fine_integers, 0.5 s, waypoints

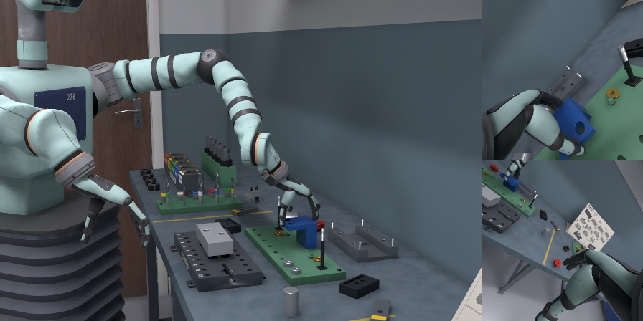R 423 -330 185, 0 0 -100, 97 26 0, 81, tips 13 -10 103, 18 89 104, 3 90 105. L 600 180 82, 0 0 -100, -81 -58 0, 66, tips 13 -1 105, 20 -79 106, 5 -79 105. Base. Camera 928 -1108 500, -34 92 -20, 94 34 -1
42345,-32964,18545,19110,24895,4,8060,1266,-1041,10328,1781,8900,10427,342,8964,10527,60046,18013,8226,-27950,14324,51,6613,1270,-63,10511,1971,-7934,10588,513,-7939,10540,0,0,0

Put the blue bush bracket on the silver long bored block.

42301,-32950,18578,19081,24905,-8,8060,1258,-1031,10331,1784,8896,10429,337,8961,10529,58362,15980,12690,-27331,15474,60,5113,1387,-3112,10297,1890,-6480,10675,463,-6372,10332,1,-1,0
